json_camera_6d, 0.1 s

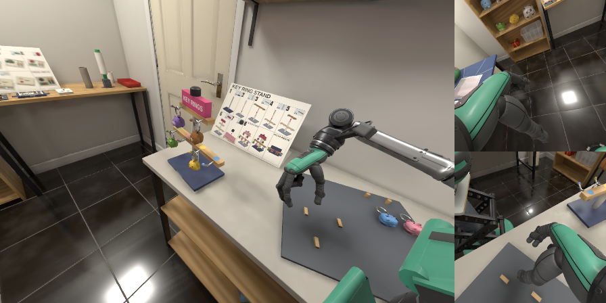R 197 127 394, 6 100 6, -100 5 6, 58, tips 15 10 124, 24 83 125, 6 83 125, -10 40 66, -21 39 60. L -484 147 -140, -3 71 70, 90 32 -29, 96, tips 15 12 123, 21 -106 124, 4 -106 125, -13 -107 122, -28 -104 102. Base. Head -31 23. Camera 1218, 12 -82 -56
{"right": {"position": [0.197, 0.127, 0.394], "rotation": [-0.057, 0.066, -0.996, -0.997, 0.054, 0.061], "gripper": 0.058, "thumb": [0.015, 0.010, 0.124], "index": [0.024, 0.083, 0.125], "middle": [0.006, 0.083, 0.125], "ring": [-0.010, 0.040, 0.066], "little": [-0.021, 0.039, 0.060]}, "left": {"position": [-0.484, 0.147, -0.140], "rotation": [0.432, -0.626, 0.649, 0.901, 0.322, -0.290], "gripper": 0.096, "thumb": [0.015, 0.012, 0.123], "index": [0.021, -0.106, 0.124], "middle": [0.004, -0.106, 0.125], "ring": [-0.013, -0.107, 0.122], "little": [-0.028, -0.104, 0.102]}, "base": [0.000, 0.000, 0.000], "head": [-0.541, 0.396]}

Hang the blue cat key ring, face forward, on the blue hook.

{"right": {"position": [0.258, 0.137, 0.405], "rotation": [-0.068, 0.074, -0.995, -0.997, 0.030, 0.071], "gripper": 0.058, "thumb": [0.015, 0.010, 0.124], "index": [0.023, 0.084, 0.125], "middle": [0.006, 0.082, 0.125], "ring": [-0.010, 0.040, 0.065], "little": [-0.021, 0.039, 0.059]}, "left": {"position": [-0.484, 0.148, -0.140], "rotation": [0.432, -0.626, 0.649, 0.901, 0.322, -0.290], "gripper": 0.096, "thumb": [0.015, 0.012, 0.123], "index": [0.021, -0.106, 0.124], "middle": [0.004, -0.106, 0.125], "ring": [-0.013, -0.107, 0.122], "little": [-0.028, -0.104, 0.102]}, "base": [0.000, 0.000, 0.000], "head": [-0.541, 0.397]}
